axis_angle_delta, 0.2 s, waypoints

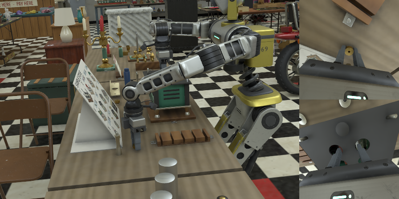R 361 -2 172, 0 0 -100, 0 -100 0, 48. L 524 374 15, 0 0 -100, -26 97 0, 24. Base. Camera 576 1597 596, -9 -94 -32, -99 11 -6

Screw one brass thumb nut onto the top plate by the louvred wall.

right position: 0.1 0.0 1.7; rotation: 0.33 0.94 -0.04 0.1
left position: -0.2 -0.1 1.9; gripper: 0.0
base: 0.0 0.0 0.0
